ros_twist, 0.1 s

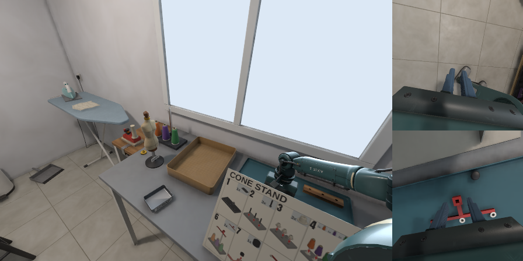R 406 -483 843, -9 13 -99, 82 57 0, 44. L 61 353 487, 22 -1 -98, 49 -86 12, 15. Base. Camera 114 -29 1449, 81 -28 -51, -33 -95 0

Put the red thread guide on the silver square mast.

right_twist: {linear: {x: -0.002, y: -0.002, z: -0.057}, angular: {x: 0.00, y: 0.00, z: 0.00}}
right_gripper: {position: 0.044}
left_twist: {linear: {x: 0.000, y: 0.000, z: 0.000}, angular: {x: 0.00, y: 0.00, z: 0.00}}
left_gripper: {position: 0.015}
cmd_vel: {linear: {x: 0.000, y: 0.000}, angular: {z: 0.00}}
